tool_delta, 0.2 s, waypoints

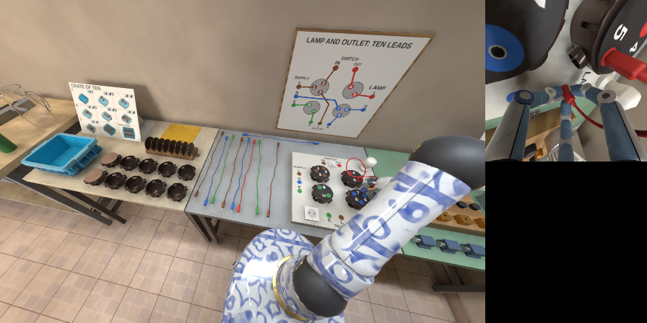R 618 667 379, 26 82 51, 37 -57 73, 17, tips 0 -15 145, 15 8 146, -16 8 146. Base. Head 12 52. Camera 717, 0 78 62, 100 0 0

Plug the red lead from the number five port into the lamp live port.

R500499481499500500509t500491503i501501501m498502501 B500500500
